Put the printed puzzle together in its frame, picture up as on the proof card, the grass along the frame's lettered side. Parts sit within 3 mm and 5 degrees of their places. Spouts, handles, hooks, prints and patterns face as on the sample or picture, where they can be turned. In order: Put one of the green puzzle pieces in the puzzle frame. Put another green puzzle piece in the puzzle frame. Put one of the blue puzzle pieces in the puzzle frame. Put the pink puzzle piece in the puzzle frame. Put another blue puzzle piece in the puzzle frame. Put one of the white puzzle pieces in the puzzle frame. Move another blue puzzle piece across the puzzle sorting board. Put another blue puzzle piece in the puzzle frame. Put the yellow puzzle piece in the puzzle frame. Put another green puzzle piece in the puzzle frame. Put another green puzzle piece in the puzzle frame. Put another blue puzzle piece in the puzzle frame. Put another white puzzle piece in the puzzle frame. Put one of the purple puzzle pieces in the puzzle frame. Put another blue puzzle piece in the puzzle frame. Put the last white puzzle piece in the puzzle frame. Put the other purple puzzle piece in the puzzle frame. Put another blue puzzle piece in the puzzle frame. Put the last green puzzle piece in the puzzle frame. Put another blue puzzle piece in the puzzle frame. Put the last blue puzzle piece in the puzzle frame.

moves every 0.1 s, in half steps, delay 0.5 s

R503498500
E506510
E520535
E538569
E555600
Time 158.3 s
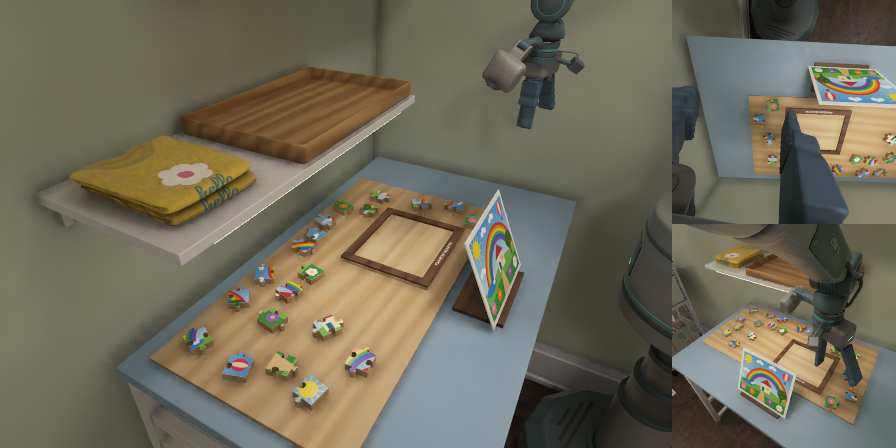C532 R607591496500600500429500430090e681481456

E563615
E561610
E548586
hold
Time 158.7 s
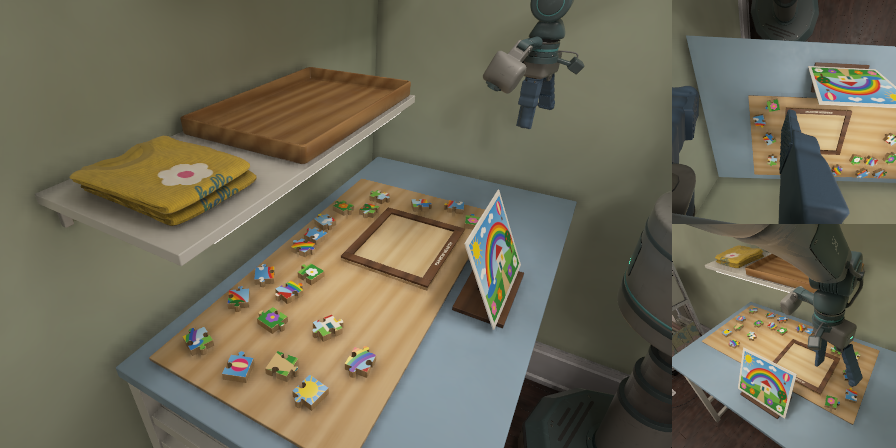C532 R607591496500600500429500430090e681481456

hold
hold
hold
hold
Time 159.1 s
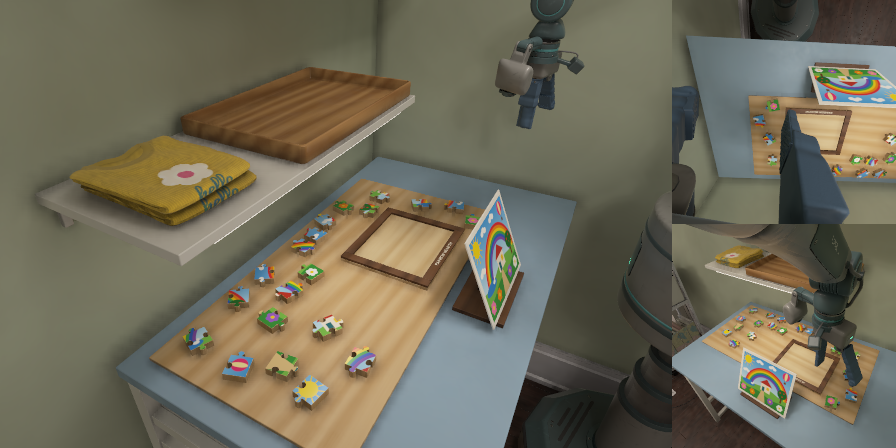C532 R607591496500600500429500430090e681481456

hold
hold
R500500503500486500467
R499504507500470500500
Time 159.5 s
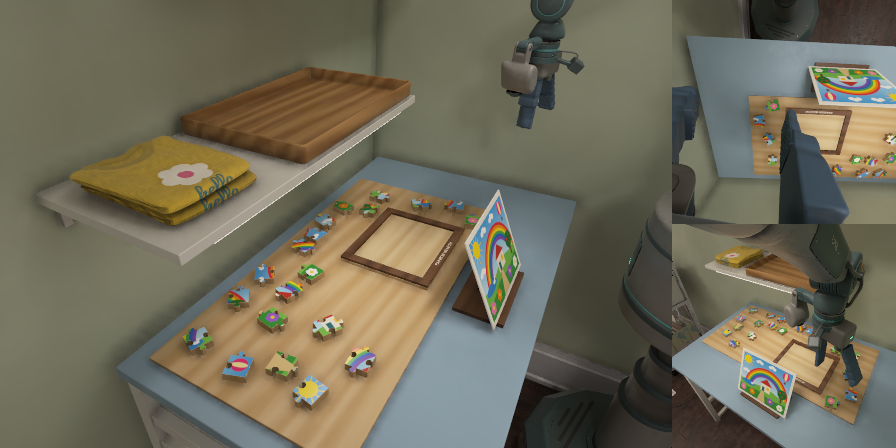C532 R607591496500600500429500430090e681481456

R495512515500446500500
R495518522500426500500
R493520526500416500500
R492518526500414500500
R492518523501412502500
R493518523500412502500
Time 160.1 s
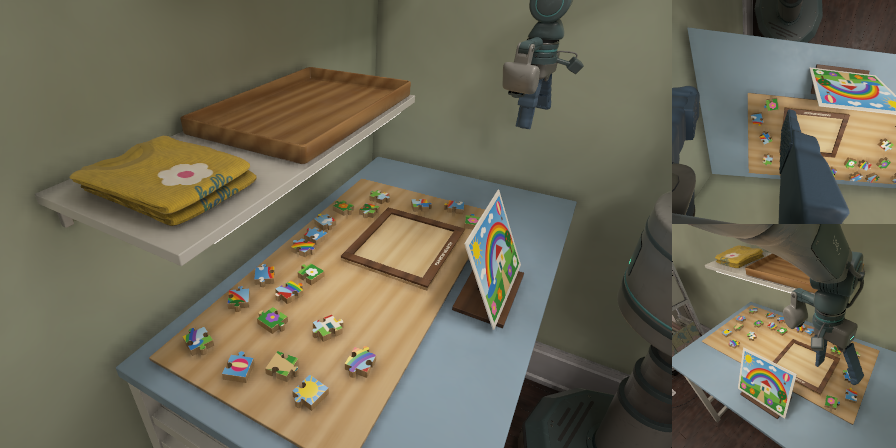C532 R607592497500600500440500420074e679482457

R493520524500414500500
R493520525500414500500
R493520525500412500500
R494518524502412501500
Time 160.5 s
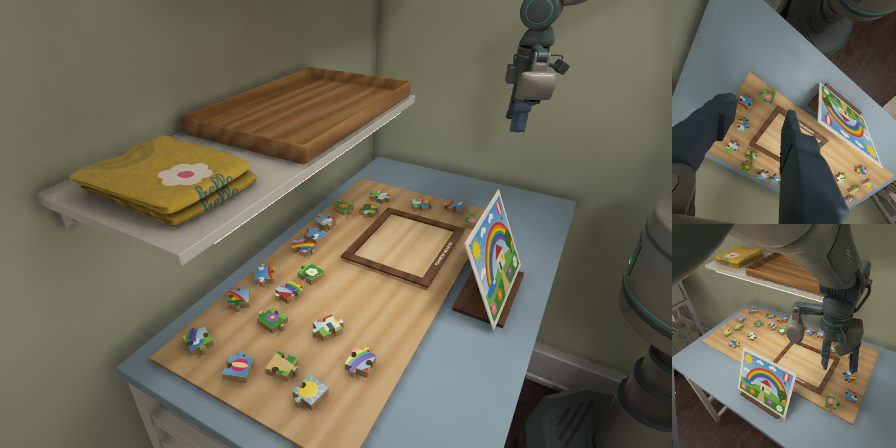C532 R604597503500600500504500400057e674483461

R493518522502416501500
R492516521501422501500
R494512516500442500500
R498506510500464500500
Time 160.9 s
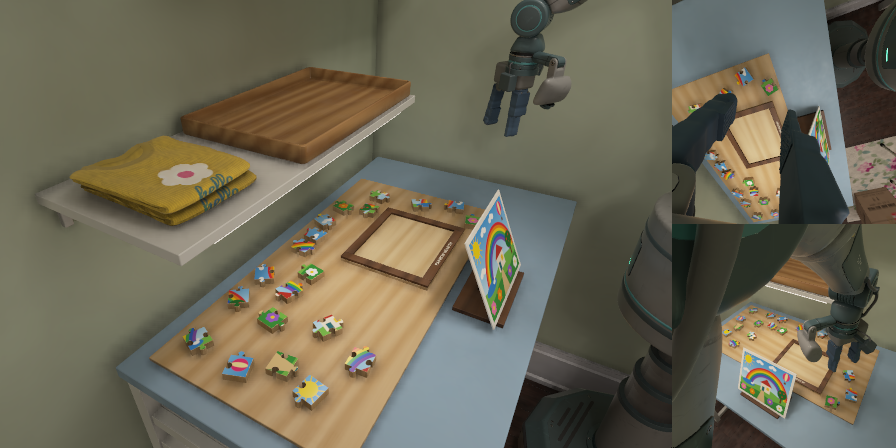C532 R602601508500600499562499421057e670486465

R501500504500484500500
hold
hold
hold
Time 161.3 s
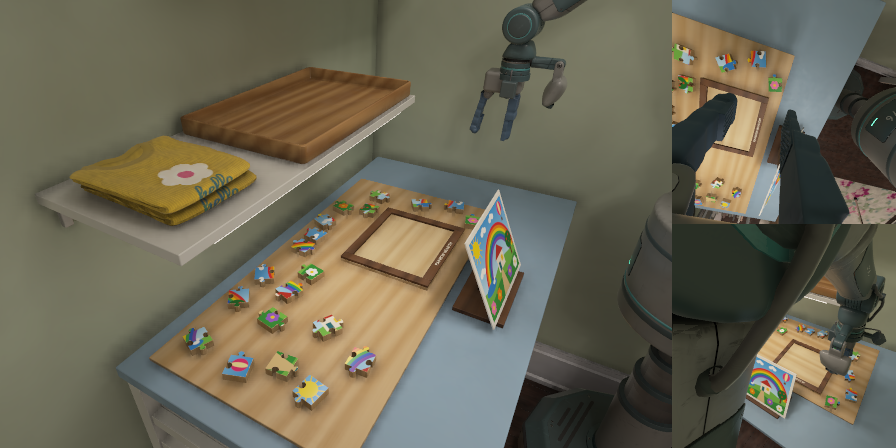C532 R601605512500600500592500461057e666488468

hold
hold
R504496499
R506496498
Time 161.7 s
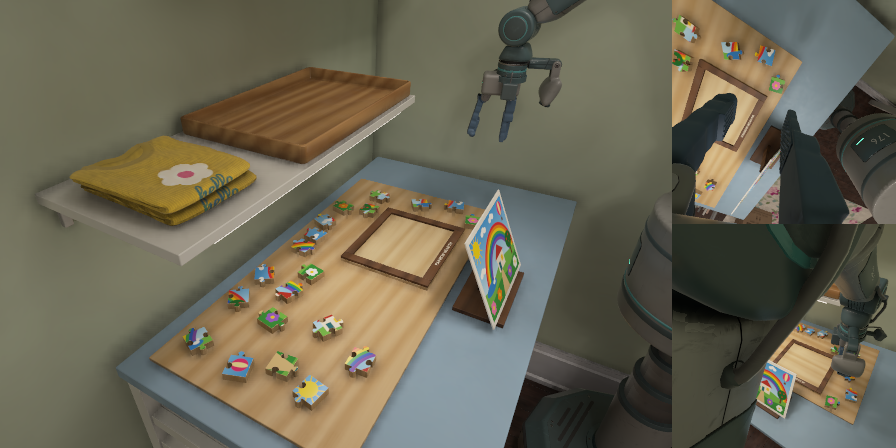C532 R600605513500600500596500471057e666488469

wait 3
R502500499
R502506499e496510501
R502518499e498522501
R502528499e498534501
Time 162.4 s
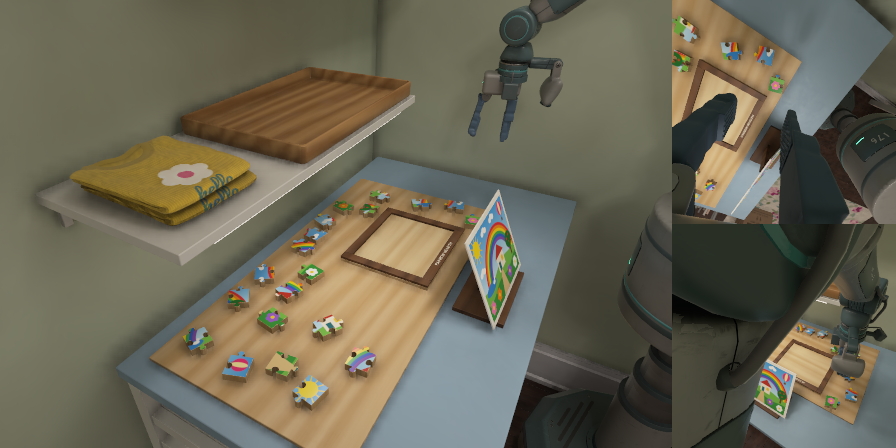C532 R601605513500600500596500471057e666488469

R502536499e498542501
R501544498e496546501
R501554498e493550504
R502552499e493548504
R502546499e497546503
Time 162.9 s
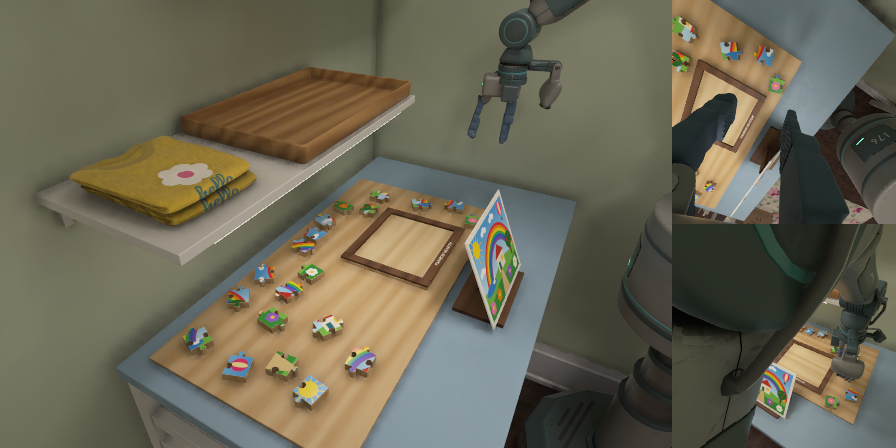C532 R601608513500600500596500471057e666492469

R502540499e498544501
R504540499e498544501
R502538499e498544501
R502540499e498544501
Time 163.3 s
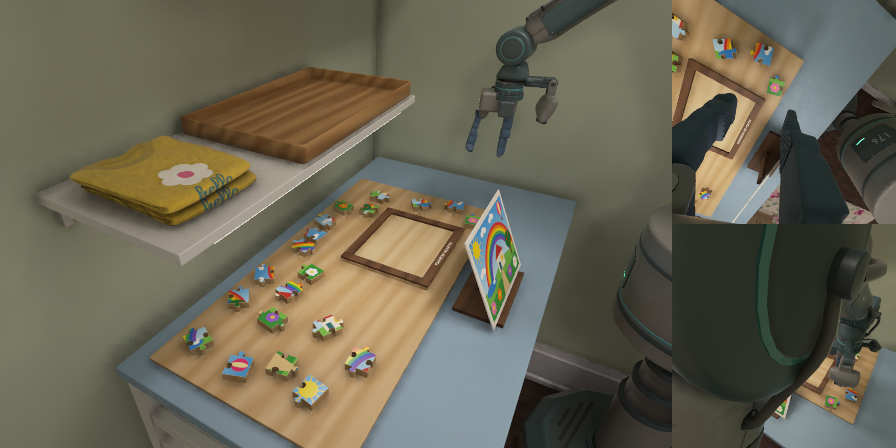C532 R600620513500600500596500471057e665502469

R502538499e498544501
R502540499e498544501
R502542499e497546503
R502542499e498546501
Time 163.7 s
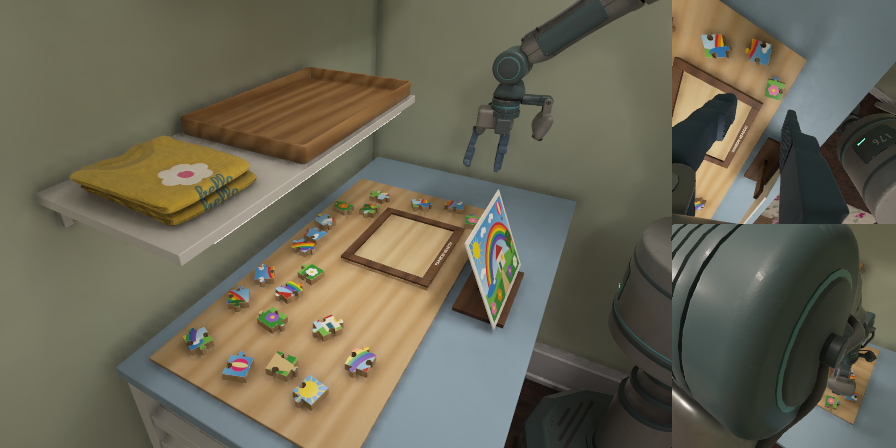C532 R601629513500600500596500471057e666511469

R502542499e498546501
R502542499e498546501
R502540499e498546501
R502542499e498546501
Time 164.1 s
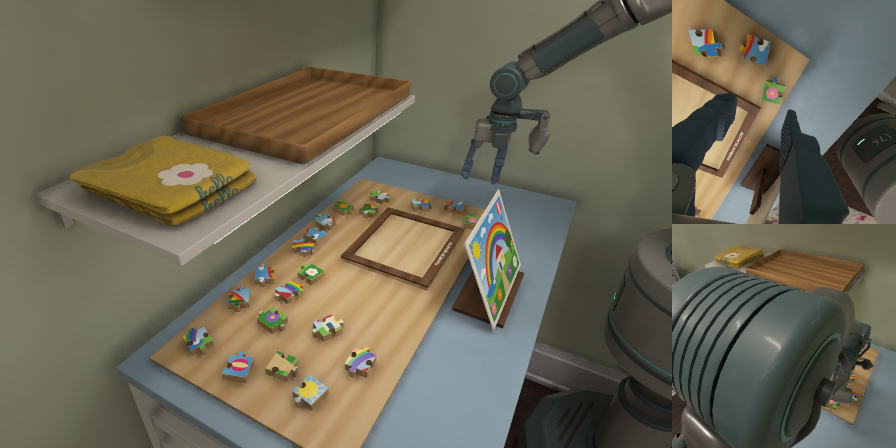C532 R601637513500600500596500471057e665520469

R502542499e498546501
R502544499e497546503
R502540499e498544501
R502536499e500544500
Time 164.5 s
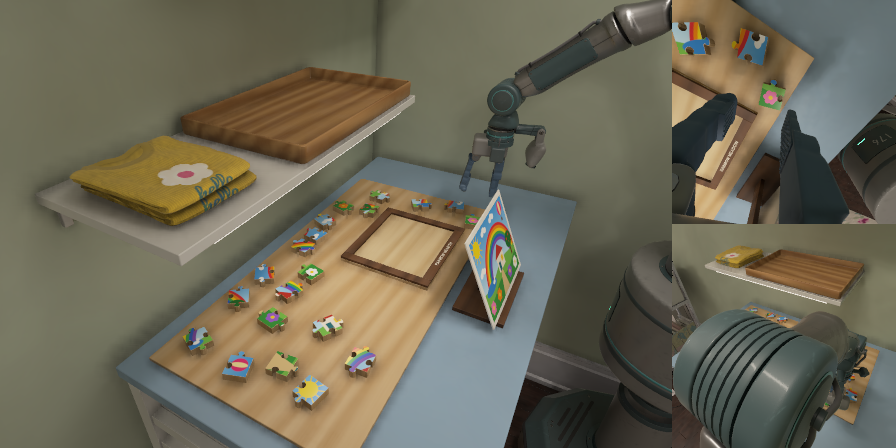C532 R601646513500600500596500471057e666529469

R502530499e503542497
R502520499e502532499
R502508499e500516500
hold
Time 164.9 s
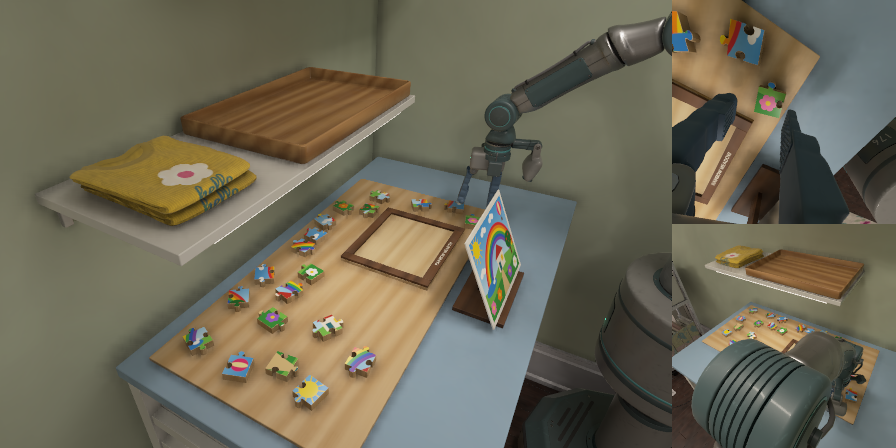C532 R601655513500600500596500471057e665538469

hold
R502514499500498500500
R502526499
R502532499
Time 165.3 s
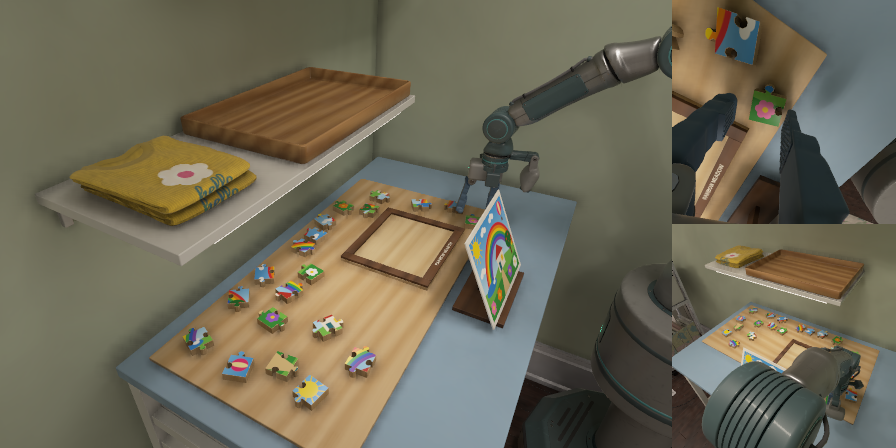C532 R601661513500600500596500471057e666544469

R502526499
R502520499
R502512499
R502506499
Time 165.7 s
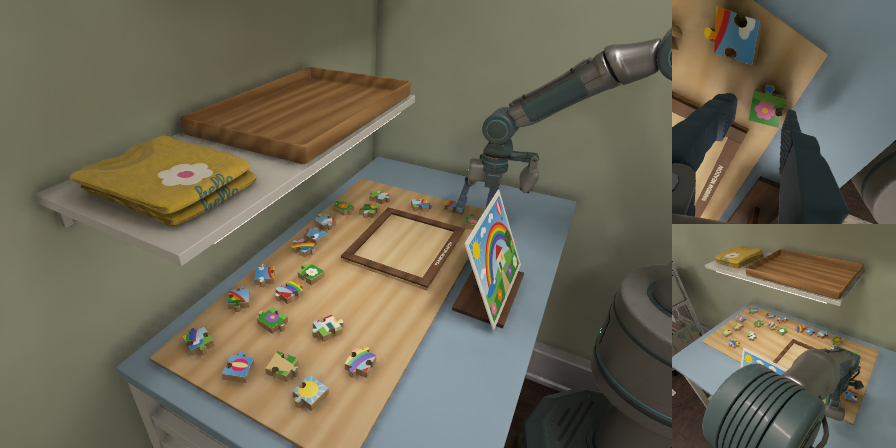C532 R601664513500600500596500472057e665545470

hold
hold
hold
R502496499502500501460
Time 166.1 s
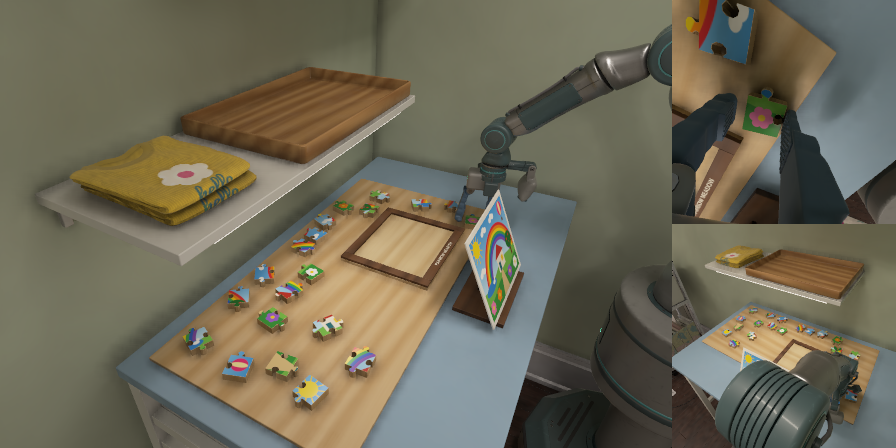C532 R600669513500600500596500472057e663546471

R502496499502500501460
R501498498500500500460
R500500500500500500460
R500498500500500500490
R502498499500500500490
